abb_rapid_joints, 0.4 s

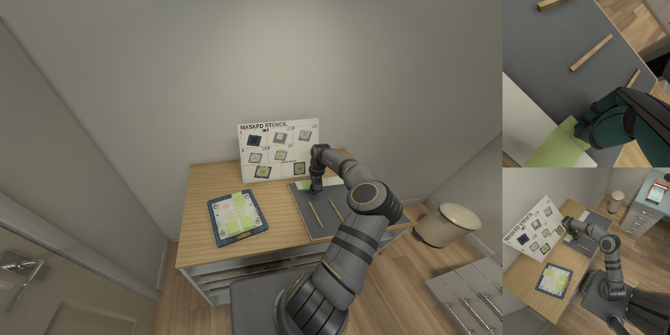R joints 58 56 53 74 135 -81 -3, 495 -234 36, 46 0 -89, -89 0 -46, 0, tips 13 38 103, 18 45 105, 4 45 105. Torso joints 582. Base. Camera 22 144 660, 73 -13 -68, -17 -99 0
MoveAbsJ [58.1,56.2,53.2,74.3,134.6,-80.6,-3.3], vmax, fine, tool0;
g_MoveTo 0.0;
Set_thumb [13.2,37.9,103.0];
Set_index [18.1,44.5,105.0];
Set_middle [4.3,45.2,105.0];
Set_torso [581.6];
Set_base [0.0,0.0,0.0];

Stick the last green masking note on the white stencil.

MoveAbsJ [48.0,62.7,49.2,58.0,133.8,-95.9,-6.4], vmax, fine, tool0;
Set_thumb [16.0,61.3,90.3];
Set_index [15.8,26.3,95.2];
Set_middle [4.2,34.4,98.9];
Set_base [0.0,0.1,0.0];
